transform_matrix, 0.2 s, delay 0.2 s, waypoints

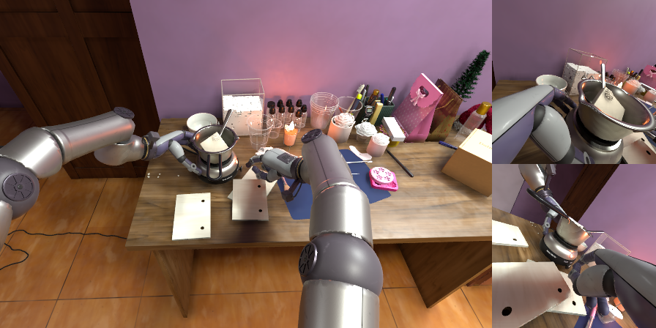R 751 -65 27, 18 25 -95, 58 75 31, 0, tips 36 86 104, 29 116 136, 5 28 84, -11 25 77. L 770 134 47, 10 -77 -63, -99 -14 0, 92, tips 17 3 137, 28 -107 138, 5 -106 138, -16 -102 134. Camera 215 -135 634, 68 16 -71, 25 -97 2
right matrix: -0.791 0.583 0.184 0.751 0.612 0.751 0.250 -0.065 0.008 0.310 -0.951 0.027; gripper: 0.000; thumb: 0.036 0.086 0.104; index: 0.029 0.116 0.136; middle: 0.005 0.028 0.084; ring: -0.011 0.025 0.077
left matrix: 0.089 -0.991 0.104 0.770 -0.629 -0.137 -0.766 0.134 0.773 0.003 -0.635 0.047; gripper: 0.092; thumb: 0.017 0.003 0.137; index: 0.028 -0.107 0.138; middle: 0.005 -0.106 0.138; ring: -0.016 -0.102 0.134

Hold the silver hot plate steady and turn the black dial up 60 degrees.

right matrix: -0.792 0.583 0.181 0.753 0.611 0.754 0.243 -0.079 0.005 0.303 -0.953 0.045; thumb: 0.036 0.087 0.104; index: 0.030 0.123 0.133; middle: 0.005 0.028 0.083; ring: -0.010 0.025 0.077
left matrix: 0.100 -0.990 0.104 0.769 -0.636 -0.144 -0.758 0.133 0.765 0.010 -0.644 0.044; gripper: 0.078; thumb: 0.016 -0.006 0.138; index: 0.028 -0.103 0.139; middle: 0.005 -0.104 0.138; ring: -0.017 -0.101 0.134
